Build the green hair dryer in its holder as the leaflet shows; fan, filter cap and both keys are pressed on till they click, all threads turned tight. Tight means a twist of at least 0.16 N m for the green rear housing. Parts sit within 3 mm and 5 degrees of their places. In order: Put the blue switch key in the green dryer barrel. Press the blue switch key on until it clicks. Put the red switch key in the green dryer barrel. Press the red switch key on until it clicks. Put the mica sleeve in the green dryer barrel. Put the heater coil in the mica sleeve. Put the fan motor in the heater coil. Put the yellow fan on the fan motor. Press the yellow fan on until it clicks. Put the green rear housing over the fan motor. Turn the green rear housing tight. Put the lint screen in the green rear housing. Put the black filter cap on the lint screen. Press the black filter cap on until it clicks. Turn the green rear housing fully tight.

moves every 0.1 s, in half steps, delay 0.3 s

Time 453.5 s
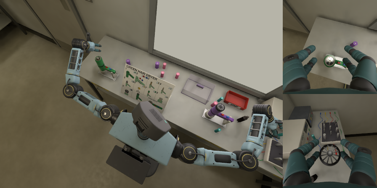C566 R701726290566561455444500417052t519466631i519534631m481535631r481465631e623697251 L407717455514580559597501477069t519543629i519457629m481457629r481543629e392698351

hold
Rm500490499r500510499
B500503503
B501512510
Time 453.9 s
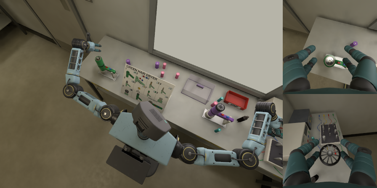C566 R701722290565560453442500419052t519466631i519534631m481535631r481465631e623696252 L407717455514580559597501477069t519543629i519457629m481457629r481543629e392698351

B502524520
Rm500489499r500511499 B503536530
L486508507500500497500 B503546539
B504555545
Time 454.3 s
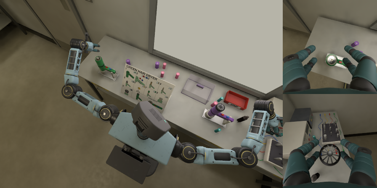C566 R700723294565561455443500418052t519466631i519534631m481535631r481465631e621696255 L402716454512580559598501479069t519543629i519457629m481457629r481543629e389698350

B504560550
L499498496 B503562552
B503562553
Rm500488499r500512499 B503561551
